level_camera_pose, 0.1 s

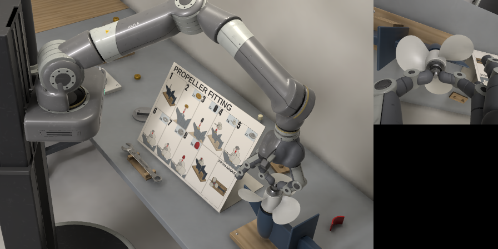R 287 1080 1112, -1 100 0, -77 -1 64, 9, tips 0 -17 159, 30 96 176, 0 15 161, -30 95 176. Base. Camera 1308, 3 62 78, 100 -5 0
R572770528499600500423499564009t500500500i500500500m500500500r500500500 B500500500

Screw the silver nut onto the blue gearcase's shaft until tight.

R572770528500600501458499591000t500501499i500499500m500496498r500501500
